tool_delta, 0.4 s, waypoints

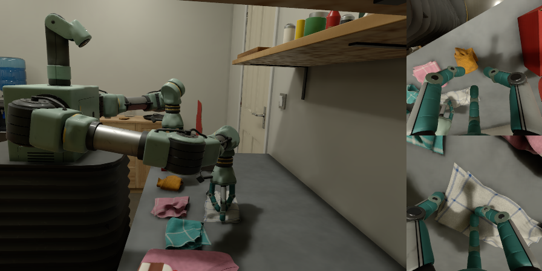R 80 427 873, 0 100 -7, 2 7 100, 43, tips 0 -69 147, 8 5 147, -8 5 147. L -117 284 1103, 0 100 0, -17 0 99, 40, tips 0 28 147, 24 -14 147, -24 -14 147. Base. Camera 443, 1 20 98, 100 -4 0

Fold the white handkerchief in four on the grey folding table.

R500486501500500500501t500500500i500500500m499500500 L500500500500500500499t500500500i501500500m500500500 B500500500
